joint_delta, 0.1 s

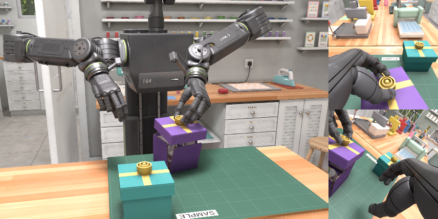R joints 115 76 -113 124 -111 48 -125, 502 -252 1053, 11 22 -97, 99 9 14, 45, tips 12 10 105, 20 68 106, 6 68 105, -8 33 56, -18 33 50. L joints 113 12 -116 96 59 -44 132, 573 -104 1053, 9 -60 -80, -98 -22 5, 23, tips 13 -20 105, 20 -56 106, 5 -56 105, -9 -35 48, -18 -35 44. Torso joints 724. Base. Camera 1265 -398 1271, -91 32 -25, 34 94 0

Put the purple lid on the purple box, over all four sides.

R500500500500500500500501t500500500i500500500m500500500r500500500l500500500 L491496497503485489516485t501491498i499506499m500504499r500500500l500500500 B500500500
